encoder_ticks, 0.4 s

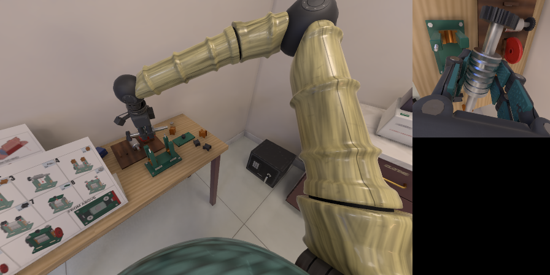R joints 127 17 68 111 99 64 -10, 665 130 986, 36 8 -93, 91 17 37, 42. Torso joints 503. Camera 134 -20 1360, 74 -17 -65, -23 -97 0
3497,2236,2817,3309,3176,2773,1930,42,503

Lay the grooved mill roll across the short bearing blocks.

3478,2312,2819,3381,3143,2728,1780,32,503
